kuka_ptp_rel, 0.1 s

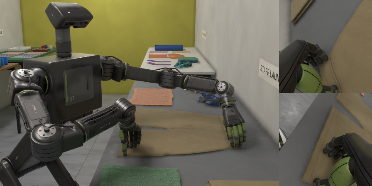R joints 65 26 -76 111 93 -69 -39, 315 30 15, 0 1 -100, -46 89 1, 57, tips 15 11 124, 21 83 125, 4 83 125, -12 84 122, -27 86 109. L joints 72 47 -70 57 103 -59 -60, 624 339 17, 14 7 -99, -54 84 -2, 57, tips 15 -11 124, 21 -83 125, 4 -83 125, -12 -84 122, -27 -85 109. Torso joints 326. Base. Camera 1064 -929 539, -56 79 -24, 81 58 -1

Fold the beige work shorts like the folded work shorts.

R: PTP_REL {A1 0.00, A2 -0.08, A3 -0.03, A4 0.07, A5 -0.08, A6 0.03, A7 0.15}
R: GRIP(48.3)
R: SET_thumb({thumb_x 0.3, thumb_y 3.2, thumb_z 0.0})
R: SET_index({index_x -0.1, index_y -3.1, index_z 0.0})
R: SET_middle({middle_x 0.3, middle_y -3.1, middle_z -0.4})
R: SET_ring({ring_x 0.0, ring_y -2.4, ring_z 0.0})
R: SET_little({little_x 0.0, little_y -2.0, little_z 0.0})
L: PTP_REL {A1 -0.06, A2 0.13, A3 0.05, A4 0.07, A5 0.04, A6 -0.02, A7 -0.08}
L: GRIP(48.1)
L: SET_thumb({thumb_x 0.3, thumb_y -2.5, thumb_z 0.0})
L: SET_index({index_x 0.0, index_y 2.6, index_z 0.0})
L: SET_middle({middle_x 0.0, middle_y 2.5, middle_z 0.0})
L: SET_ring({ring_x 0.0, ring_y 2.4, ring_z 0.0})
L: SET_little({little_x 0.0, little_y 2.0, little_z 0.0})
